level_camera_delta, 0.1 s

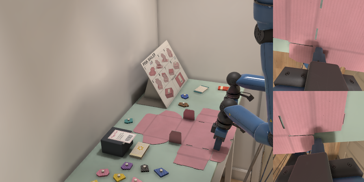R 454 952 1505, 3 100 0, 30 0 95, 0. L 320 947 1248, -16 98 7, 43 0 90, 0. Base. Camera 964, -3 45 89, 100 6 0

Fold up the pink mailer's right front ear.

R497501492506500515501 L500508500500500499501 B500500500
